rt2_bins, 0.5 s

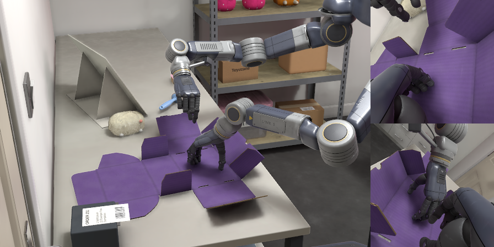R 599 -126 123, 3 18 -98, -12 98 18, 13, tips 15 27 124, 15 67 125, 7 43 74, -10 40 66, -21 39 59. L 570 -3 17, 0 0 -100, -70 71 0, 71, tips 14 -7 125, 21 -93 125, 4 -92 125, -12 -95 121, -28 -95 107. Base. Camera 873 1368 792, -15 -90 -41, -98 18 -3

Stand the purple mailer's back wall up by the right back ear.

0 183 135 127 137 59 116 220 128 128 128 128 128 128 128 128 128 128 128 128 128 128 128 128 128 128 128 128 128 50 128 128 128 128 128 128 128 128 128 128 128 128 128 128 128 128 128 128
